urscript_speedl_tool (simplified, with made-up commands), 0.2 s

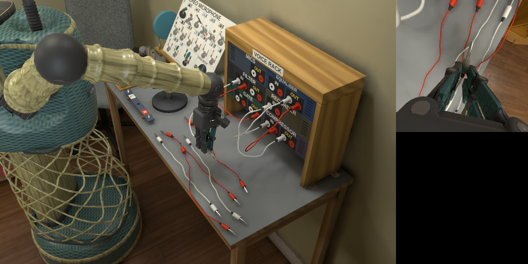R -2 910 1009, -9 99 -7, -80 -11 -59, 13. Camera 1827, -2 65 76, 100 3 0

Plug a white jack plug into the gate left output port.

speedl(in_tool([-0.078, -0.001, -0.199, 0.28, 0.14, -1.42]), a=5)
rq_move(254)
